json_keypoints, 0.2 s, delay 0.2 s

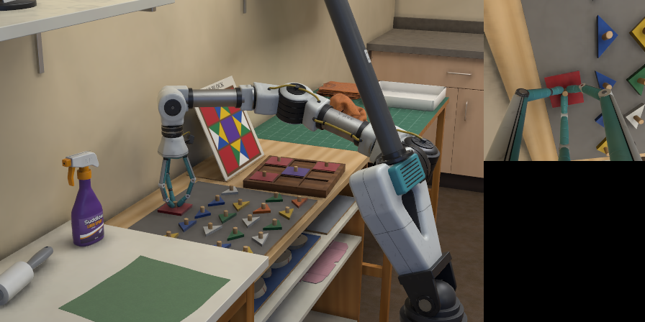R 755 68 788, 0 0 -100, -87 49 0, 7, tips 0 -8 198, 9 6 198, -9 5 199. Base. Camera -509 1644 1590, 52 -79 -32, -84 -55 0
{"arm": {"points": [755.3, 68.6, 908.4, 767.1, 61.6, 788.4, 743.6, 74.9, 788.4], "thumb": [0.0, -8.4, 198.5], "index": [9.4, 5.6, 198.5], "middle": [-9.2, 5.0, 198.6]}, "base": [0.0, 0.0, 0.000]}

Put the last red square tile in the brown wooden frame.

{"arm": {"points": [751.5, 64.4, 935.0, 760.4, 59.1, 815.0, 743.0, 69.0, 814.9], "thumb": [0.0, 0.6, 195.5], "index": [-2.6, -1.4, 193.5], "middle": [3.8, -2.0, 193.6]}, "base": [0.0, -0.1, 0.000]}
